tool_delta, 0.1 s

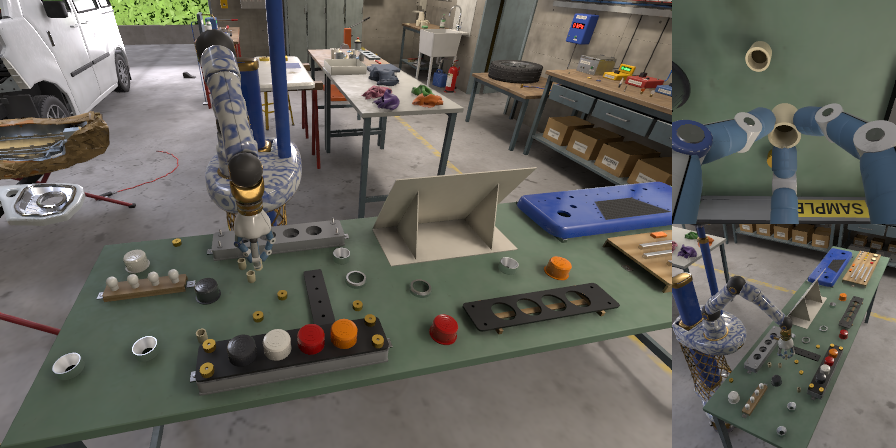R -195 600 711, -1 100 -1, 95 0 -31, 16, tips 0 -15 147, 14 8 146, -15 9 146. Base. Camera 700, 1 57 82, 100 -1 0

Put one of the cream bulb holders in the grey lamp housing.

R550513500500501500485t500508496i489494494m510493495 B500500500
